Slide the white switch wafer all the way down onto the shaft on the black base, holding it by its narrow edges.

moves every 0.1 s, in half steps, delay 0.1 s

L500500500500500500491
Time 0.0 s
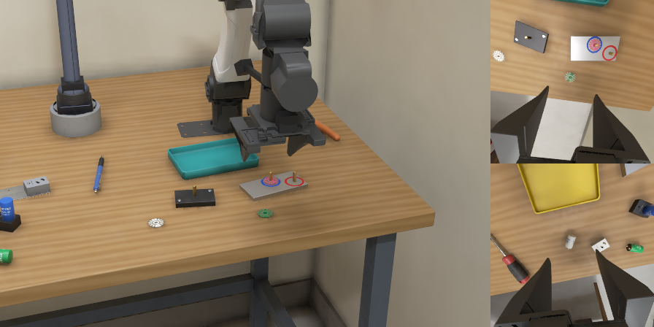C528 R367654512500600502597500522075 L511655545499600501597500522075

L488500497500516500500
L467500490500538500491
L441502481500564500500
L414506475498580500491
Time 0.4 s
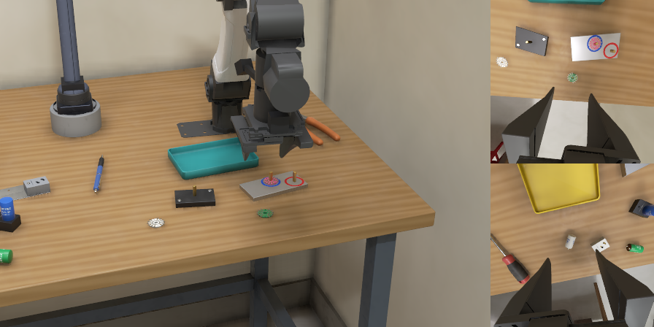C528 R367654512500600502597500522075 L507655544499600501600501504058

L396512471498592500500
L391516467500598500491
L391522467500602500500
L391528465499602498500
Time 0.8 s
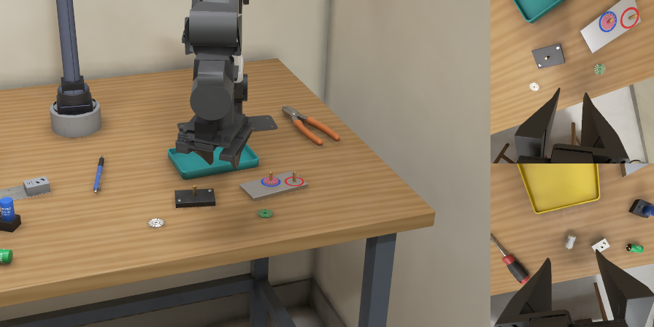C528 R367654512500600502597500522075 L488658538499600501587501450040

L394538470499598498500
L400552472498590500500
L419556478500574500500
L444554486500554498500
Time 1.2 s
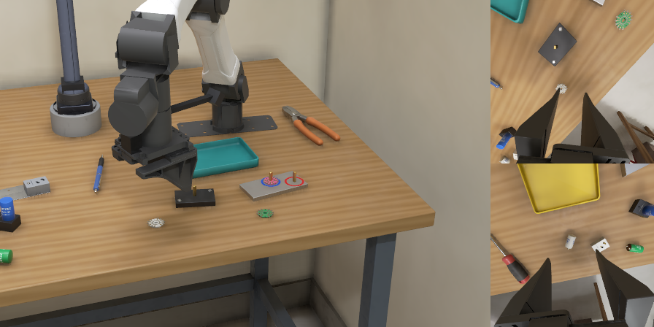C528 R367654512500600502597500522075 L471665533499600499548500412040

L468542494500534498500
hold
hold
hold
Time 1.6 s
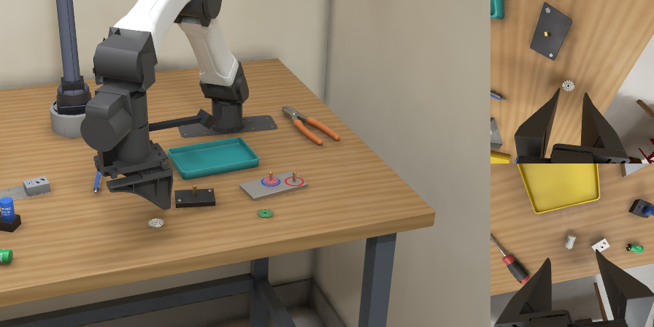C528 R367654512500600502597500522075 L467670532499600499535499406040

L500510502
L495516503
L492524506498502500500
L486538507496502501500
L484550506
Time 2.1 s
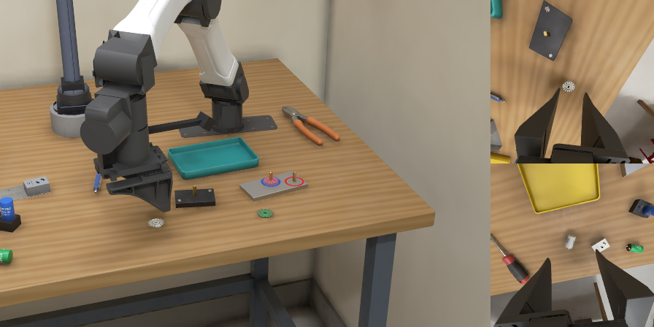C528 R367654512500600502597500522075 L466672533499600499535499406040

L489544503496500501500
L494532499
L498526500
L500522502
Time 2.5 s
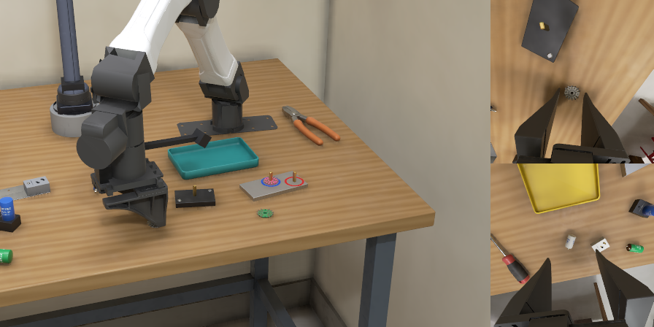C528 R367654512500600502597500522075 L465679533499600497535498406040

L500516502
hold
hold
L499510504502500500496
L497508503502500500490
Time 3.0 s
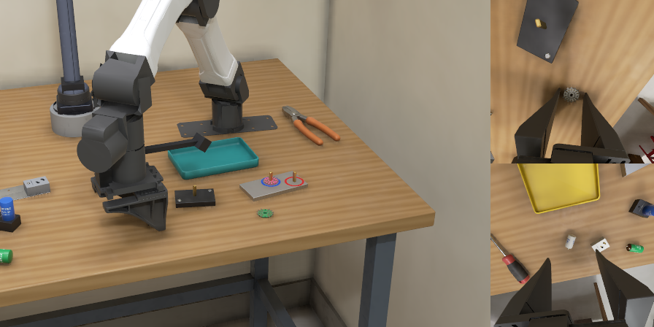C528 R367654512500600502597500522075 L464680533498600496535497406040

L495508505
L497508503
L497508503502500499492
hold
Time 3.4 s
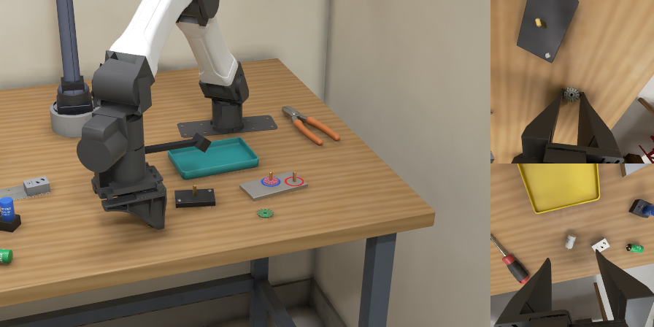C528 R367654512500600502597500522075 L464680533498600496535497406025

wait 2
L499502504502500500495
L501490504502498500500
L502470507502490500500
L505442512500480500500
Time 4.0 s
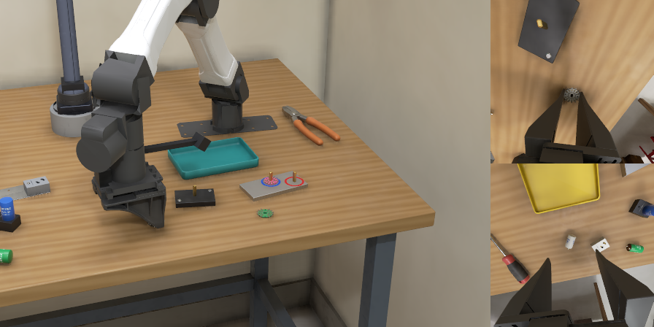C528 R367654512500600502597500522075 L465680534499600497535497407025

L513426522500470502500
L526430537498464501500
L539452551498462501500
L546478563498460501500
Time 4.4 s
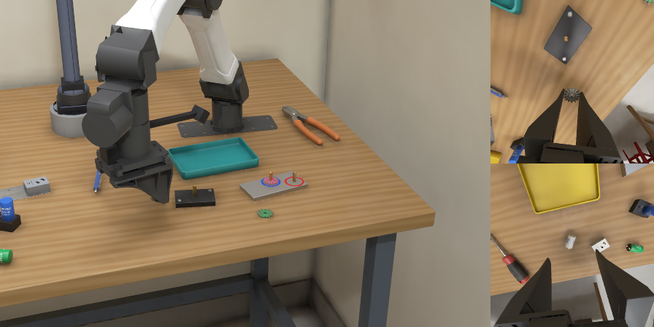C528 R367654512500600502597500522075 L468669538499600497551498414026

L545500562500464500500
L533514549502470500500
L519514531500478500500
L511508515
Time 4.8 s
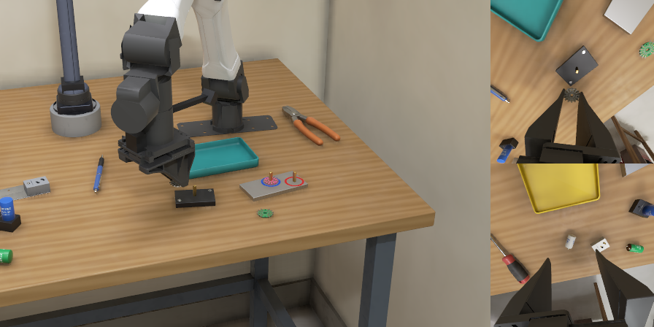C528 R367654512500600502597500522075 L474670548499600497568498427025

hold
hold
hold
L513498507497500503500
L522498512495502505500
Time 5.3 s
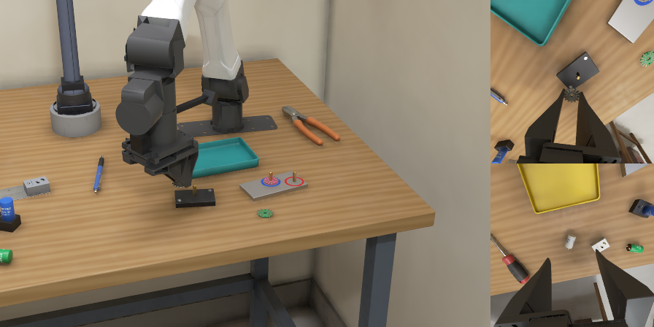C528 R367654512500600502597500522075 L475670549499600497569498428025

L529500515494504507500
L527504515494504507500
L522510512495504505500
L514512510497502503500
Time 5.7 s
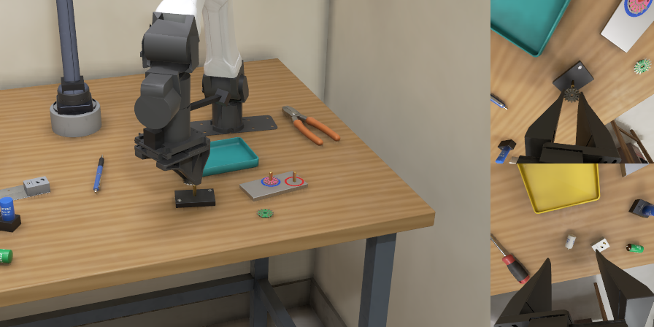C528 R367654512500600502597500522075 L479671551496600494568498427025

hold
L504504501
hold
hold
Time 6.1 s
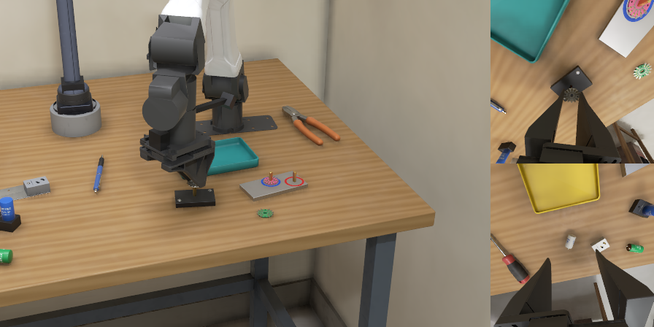C528 R367654512500600502597500522075 L481672552495600493568498426025

L497500503
L493500504
L493500504500498502500
L493500504
hold
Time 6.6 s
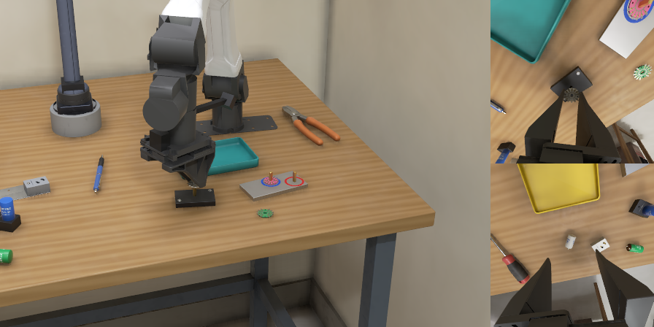C528 R367654512500600502597500522075 L480672553495600493568499427025

hold
hold
L498500501
L498502500
L496502499
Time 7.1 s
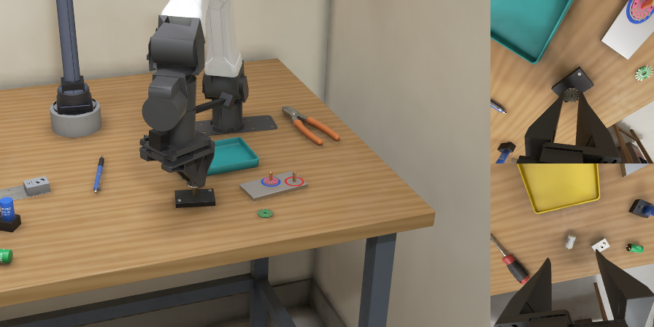C528 R367654512500600502597500522075 L480673553495600494568499427025

L496504499
L498506501
L498508501
L498510501
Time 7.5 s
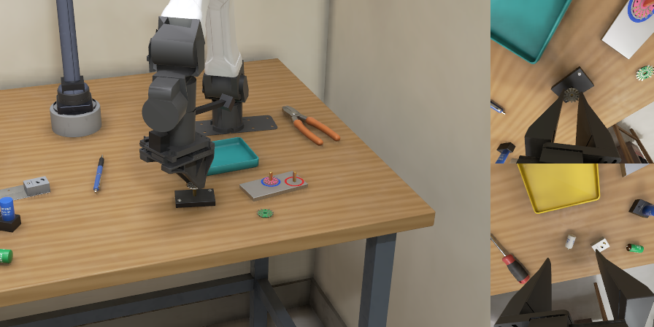C528 R367654512500600502597500522075 L480673553495600493568498427025

L498512501
hold
hold
hold
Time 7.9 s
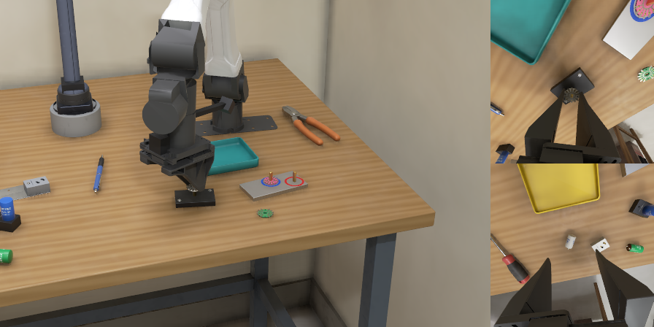C528 R367654512500600502597500522075 L480674553495600493568498427025

L498510501
L498516501
L500520502
L500520502
L498518501
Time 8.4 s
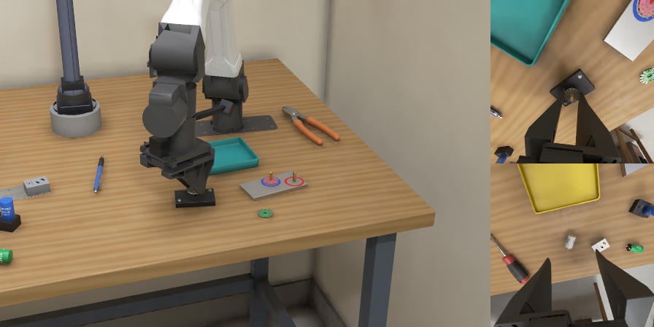C528 R367654512500600502597500522075 L480676553495600493568498427025

L500516502
L500514502
L498514501
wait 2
L500510502500500500515
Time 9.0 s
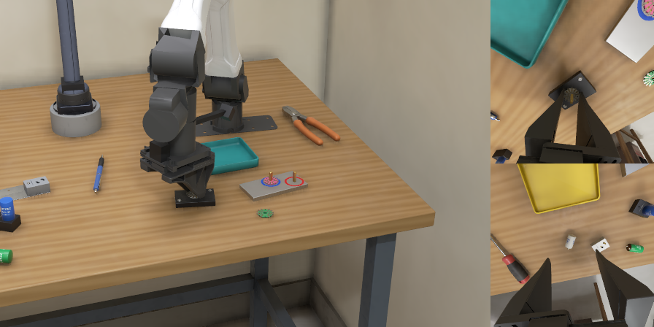C528 R367654512500600502597500522075 L480678553495600493568498427025

L498506501
L500502498
L502496499500500500500
L502480499
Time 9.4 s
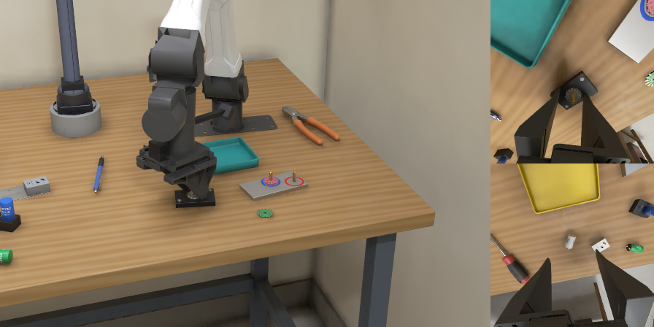C528 R367654512500600502597500522075 L480678553494600493568499427040

L500460498
L502432500
L502412507
L505408520
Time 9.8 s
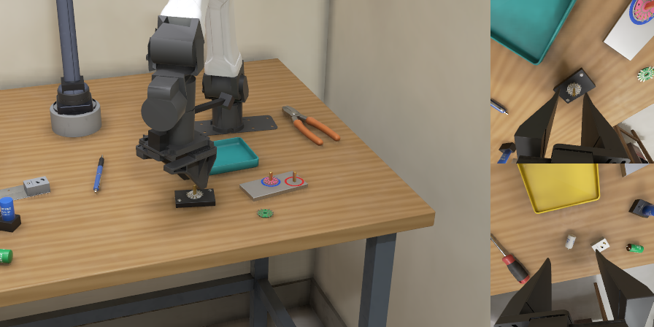C528 R367654512500600502597500522075 L480669554494600493568499427040

L508422527
L505450522
L503474511
L503488503
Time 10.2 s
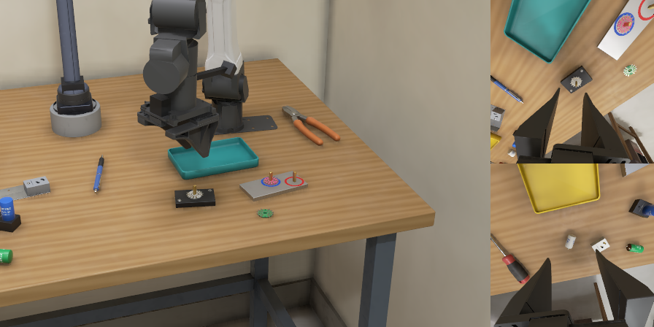C528 R367654512500600502597500522075 L481659558494600493568499427040

hold
hold
hold
hold
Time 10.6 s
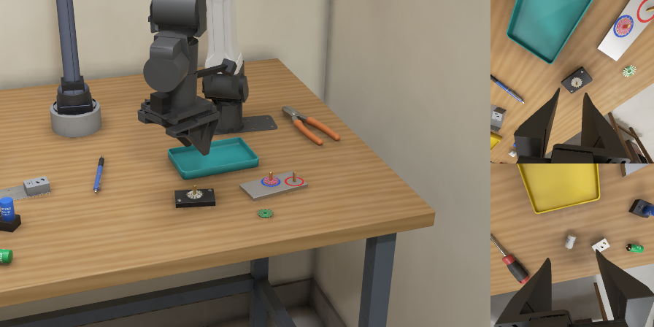C528 R367654512500600502597500522075 L481659558495600494568499427040

hold
hold
hold
hold
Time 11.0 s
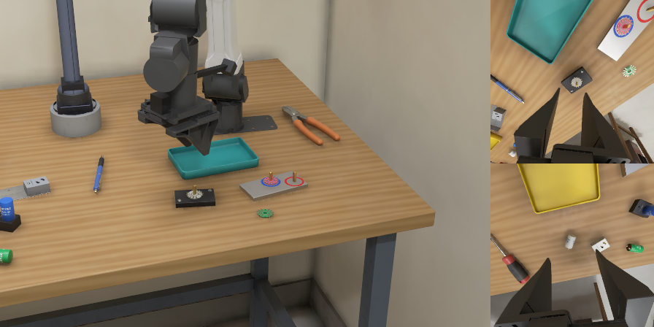C528 R367654512500600502597500522075 L481659558495600494568499427040

done
